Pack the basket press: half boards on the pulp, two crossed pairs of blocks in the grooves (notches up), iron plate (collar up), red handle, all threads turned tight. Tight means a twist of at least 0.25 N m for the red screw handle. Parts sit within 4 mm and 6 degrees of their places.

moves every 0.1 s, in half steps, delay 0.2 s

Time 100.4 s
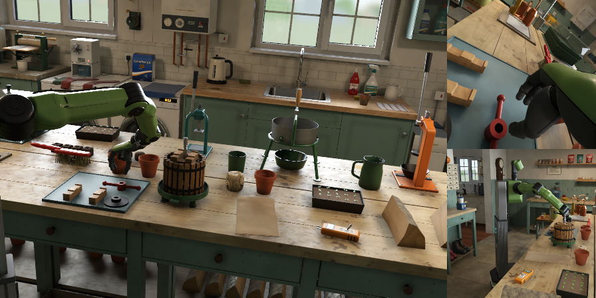C519 R409671657488599502408488538040t515519625i524575626m506574626r490540566e434583592

R459512429472472502500
R472508450480480501500
R486502473
hold
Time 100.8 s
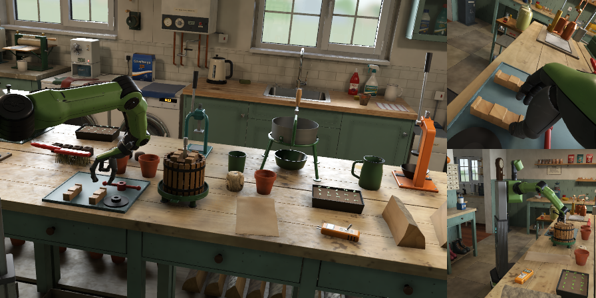C519 R399674639488596476402492517040t515519625i524575626m506574626r490540566e428580599

R500498498500500500500
hold
R500502500
R500516500506502496500
R498532500509504491500
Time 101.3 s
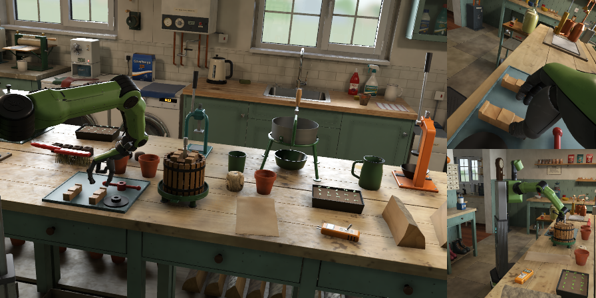C519 R398674637488596473401492514040t515519625i524575626m506574626r490540566e427580600

R498536498509504489500
R498532498509504491500
R500526500509504491500
R500522498508502493500
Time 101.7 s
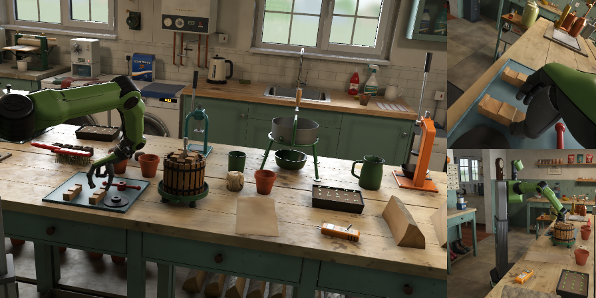C519 R398680637493597477401496516040t515519625i524575626m506574626r490540566e427581600

R500512498
hold
hold
Rt500505500i500494500m500495500
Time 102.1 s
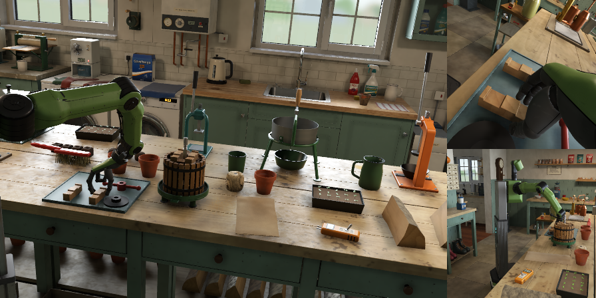C519 R398684637496598482401499517040t515519625i524575626m506574626r490540566e427581600

Rt500511500m500489500
Rt500506500i500493500m500495500
Rt500505500i500493500m500494500
Rt501506499i500496499m500496499
Rt502520494i499490497m500489496r500500497
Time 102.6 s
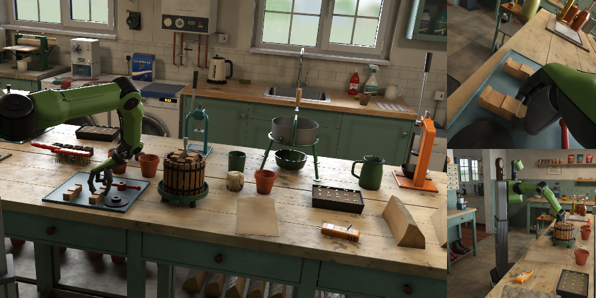C519 R398684637496598482401500517026t515527625i524569626m506566626r490540566e427581600

Rt503531488i498486495m499486494
Rt503526490i498488496m499488494r500500497
Rt502524492m499487495r500500497
Rt502521493m500488496r500500497
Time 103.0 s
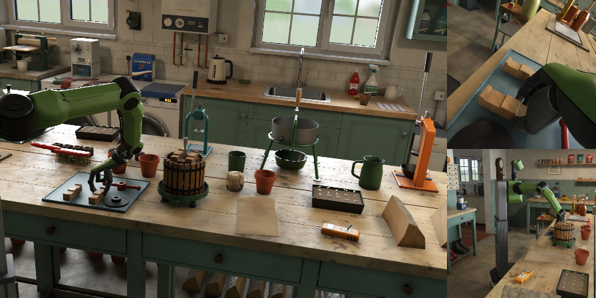C519 R398684637496598482401499517021t515529624i524565625m506565625r490540564e427581600

Rt502520494i499489497m500489496r500500497
Rt501518494i500491497m500491496r500501497
Rt501516495i500492498m500492497r500501497
Rt501513496i499493498m500493497r500501497
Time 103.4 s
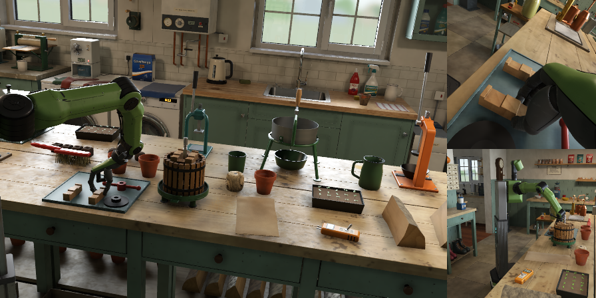C519 R398684637496598482401499517021t515529624i523565625m506565626r490540561e427581600

R498492500i499494498r500501498e500490500
R498476500e500474500
R500458500t501515496i499493498r500501499e498460500
R500444498t501518495i499492498m500491497r500501499e500452500
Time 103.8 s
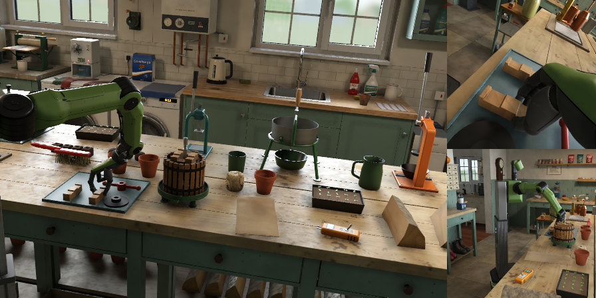C519 R398684637496598482401499517021t515529624i524565625m506565625r490541557e427581600

R500440498t501519494i499491498r500501499e500452500
R500448498500502498500e500454500
R500450498m499490496e500454500
R500450496t502517495i499492498m499491496e500454500
